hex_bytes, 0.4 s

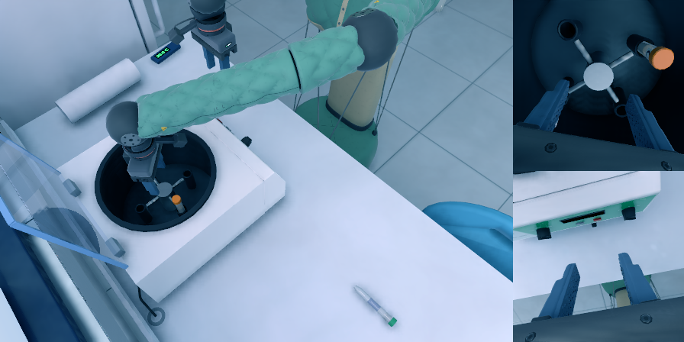R -118 646 699, -1 100 0, -67 0 74, 46. L -271 773 464, 0 100 0, -6 0 -100, 66. Camera 956, -3 85 52, 100 4 0

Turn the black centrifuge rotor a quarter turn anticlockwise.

7FD8047FE800800800942A1A77E4667F6812A48659
